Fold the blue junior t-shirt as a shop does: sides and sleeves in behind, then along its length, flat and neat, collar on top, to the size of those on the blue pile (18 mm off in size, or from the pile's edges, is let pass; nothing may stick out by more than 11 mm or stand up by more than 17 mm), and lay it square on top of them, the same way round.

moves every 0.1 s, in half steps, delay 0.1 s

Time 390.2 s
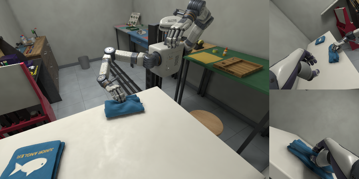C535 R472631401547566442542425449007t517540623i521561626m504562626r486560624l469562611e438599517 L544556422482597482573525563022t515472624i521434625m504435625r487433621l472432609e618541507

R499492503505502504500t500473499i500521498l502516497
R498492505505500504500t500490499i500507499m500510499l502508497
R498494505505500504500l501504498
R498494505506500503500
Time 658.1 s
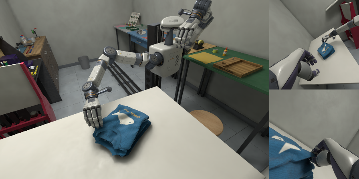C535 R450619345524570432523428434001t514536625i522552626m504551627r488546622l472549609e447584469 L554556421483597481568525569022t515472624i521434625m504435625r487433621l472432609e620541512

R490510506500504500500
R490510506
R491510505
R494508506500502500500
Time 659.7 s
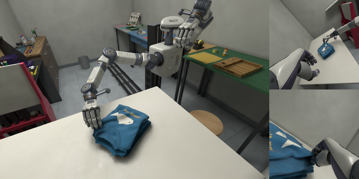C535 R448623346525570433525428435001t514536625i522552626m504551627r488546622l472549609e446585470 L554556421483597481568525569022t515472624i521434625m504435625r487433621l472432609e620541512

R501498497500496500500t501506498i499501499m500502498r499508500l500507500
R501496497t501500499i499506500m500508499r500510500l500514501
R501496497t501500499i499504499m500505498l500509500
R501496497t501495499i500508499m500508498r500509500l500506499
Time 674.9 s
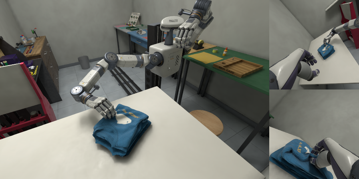C535 R462621362561570462559429463014t515533624i521562624m504561625r487561621l472561609e449589457 L554556421483597481568525569022t515472624i521434625m504435625r487433621l472432609e620541512

R502496499t500495500i500503501m500505500r500506500l500506500
R502496499t500496500i500503500m500504500l500505500
R498496501500502500500r500503500
R493496504500504500500t500497500i500503500m500503500r500503500l500503500
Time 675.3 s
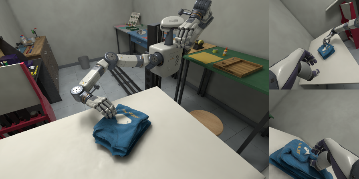C535 R462621362561570462559429463025t515527624i521567625m504567625r487568621l472569609e449589457 L554556421483597481568525569022t515472624i521434625m504435625r487433621l472432609e620541512

R486496508500506500500
R483496510500506500500t500497500i500502500m500502500r500502500l500503500
R483498510500508500500
R483498510500508500500t501498500i500502500m500502500r500502500l500502500
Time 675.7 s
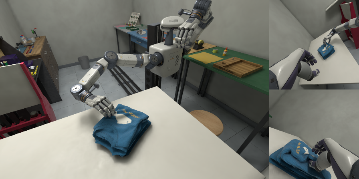C535 R460620363559570460558429461031t514524624i521570625m504570625r487571621l472572609e449588459 L554556421483597481568525569022t515472624i521434625m504435625r487433621l472432609e620541512

R480496509500510500500
R477496508500512500500t500498500i500502500l501501500
R479498507500514500500
R479498507500514500500m500501500r500501500l500501500
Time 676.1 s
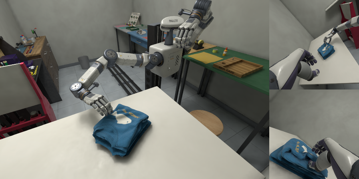C535 R456619364557570457556429457035t515522624i521572625m504572625r487572621l472574609e448586463 L554556421483597481568525569022t515472624i521434625m504435625r487433621l472432609e620541512

R480498504500514500500t500499500
R480498504500514500500
R481500504500514500500
R483500503500514500500l500501500
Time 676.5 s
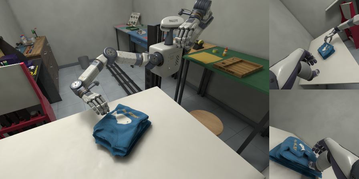C535 R452619365553570452551429452037t515521624i521573625m504573625r487573621l472575609e447584467 L554556421483597481568525569022t515472624i521434625m504435625r487433621l472432609e620541512

R485498502500512500500
R487500501500510500500
R491500500500506500500
hold
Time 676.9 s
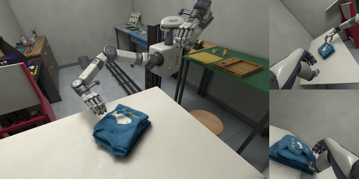C535 R449619365549570448547429449037t515521624i521573625m504573625r487573621l472576609e447583470 L554556421483597481568525569022t515472624i521434625m504435625r487433621l472432609e620541512

hold
R501500497505502504500t500498500i500502500m500502500r501502500l500502500
R499498494510502506500t500496500i500504500m500504500r501504500l500504500
R498498492514502508500
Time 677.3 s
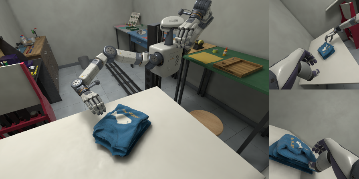C535 R449619365548570447547429447038t515521624i521573625m504573625r487574621l472576609e447582470 L554556421483597481568525569022t515472624i521434625m504435625r487433621l472432609e620541512

R495498491517502509500t500495500i500505500m500504500r500504500l500504500
R495500491517502511500i500503500
R494498490518504513500t500496500i500504500m500504500r500504500l500504500
R497500490521504513500
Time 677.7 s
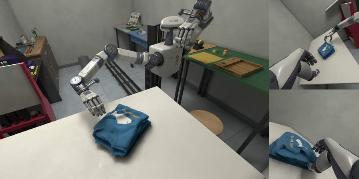C535 R448619364542578454550438440048t515515624i521578625m504578625r488578621l472581609e449578467 L554556421483597481568525569022t515472624i521434625m504435625r487433621l472432609e620541512

R496498489521504513500t500496500i500504500m500504500r500504500l501504500
R497500490518504513500
R497502490518504513500t500497500i500503500m500503500r500503500l500502500
R498504492518504513500
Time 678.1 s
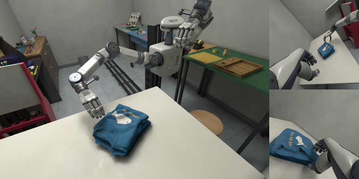C535 R447619362534587464553450431056t515512624i521582625m504582625r488582621l473585609e453574463 L554556421483597481568525569022t515472624i521434625m504435625r487433621l472432609e620541512

R500504491516504512500t501498500i500502500m500502500r500502500l500501500
R501508493515502510500
R499514494512502509500t500498500r500502500l500502500
R500520496512502509500t500499500m500501500
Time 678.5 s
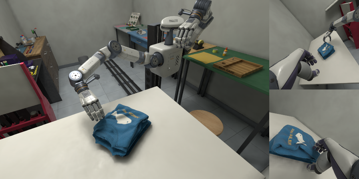C535 R446620361527593473555462425060t515510624i521584625m504584625r488585621l472587609e456571459 L554556421483597481568525569022t515472624i521434625m504435625r487433621l472432609e620541512

R500522496509504509500t500499500i500501500
R501520497508502507500
R501516497507502505500
R501512497
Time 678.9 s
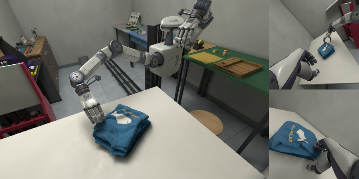C535 R446624361521595479555471422062t515509624i521585625m504585625r488586621l472588609e458570456 L554556421483597481568525569022t515472624i521434625m504435625r487433621l472432609e620541512

hold
hold
hold
hold
hold
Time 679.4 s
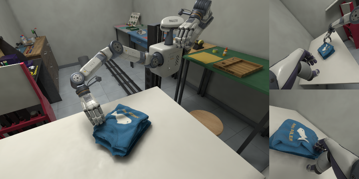C535 R446626360520596481555473421062t515508624i521585625m504585625r488586621l472588609e459570455 L554556421483597481568525569022t515472624i521434625m504435625r487433621l472432609e620541512

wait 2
R500502500
R499506498
R498508497
R499506494
R500502491
R499500489
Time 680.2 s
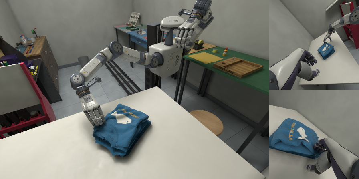C535 R446627360520596481555473421062t515508624i521585625m504585625r488586621l472588609e459571455 L554556421483597481568525569022t515472624i521434625m504435625r487433621l472432609e620541512

R498500488
R498502488
hold
hold
